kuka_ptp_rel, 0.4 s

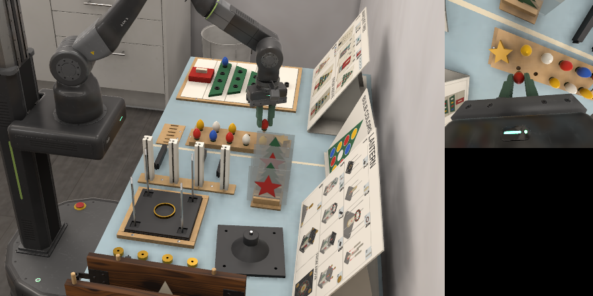R joints -7 50 72 0 57 73, 643 10 66, 0 0 -100, -91 -42 0, 23. Torso joints 433. Base. Camera 760 -1529 1041, -13 81 -57, 98 17 2

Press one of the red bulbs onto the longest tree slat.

PTP_REL {A1 -7.48, A2 -5.39, A3 4.85, A4 -0.02, A5 0.56, A6 7.49}
GRIP(0.0)
